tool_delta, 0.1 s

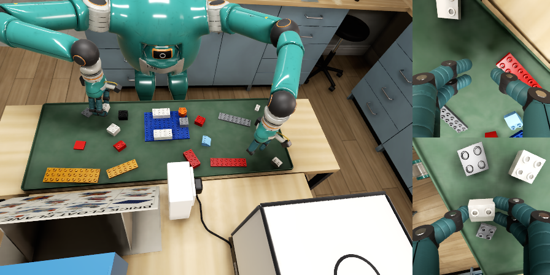R -276 725 572, 0 100 1, -13 1 -99, 27, tips 0 -22 145, 12 23 146, -12 22 146. L 261 714 435, 0 100 0, -71 0 -70, 24, tips 0 21 145, 12 -20 147, -12 -20 147. Base. Camera 778, 10 83 54, 99 -12 0

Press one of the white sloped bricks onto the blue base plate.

R500500500500500500485t500508497i500493498m500493498 L500500500500500500501t500501500i500500500m500500500 B500500500
